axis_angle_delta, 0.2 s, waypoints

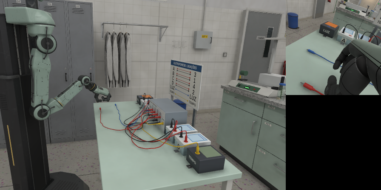R 292 356 81, -8 34 -94, 85 52 11, 9, tips 23 36 129, 23 76 131, 8 52 90, -13 48 80. Base. Camera 874 -1022 528, -18 95 -25, 98 20 3

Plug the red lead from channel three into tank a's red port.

position: -1.4 -0.8 -3.6; rotation: -0.20 0.82 -0.53 6.6; gripper: 0.9; thumb: 0.0 0.0 0.0; index: 0.0 0.0 0.0; middle: 0.0 0.0 0.0; ring: 0.0 0.0 0.0
base: 0.0 0.0 0.0
